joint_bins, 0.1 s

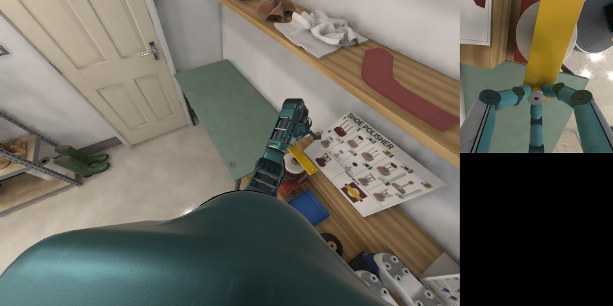R joints 10 41 73 -31 -88 -133, 609 -150 297, 0 0 -100, -46 89 0, 20, tips 0 -18 152, 16 9 152, -16 9 152. Torso joints 830. Camera 96 18 929, 49 14 -86, 27 -96 0

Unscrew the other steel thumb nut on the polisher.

132 124 136 151 136 94 9 128 128 128 128 128 128 128 128 128 128
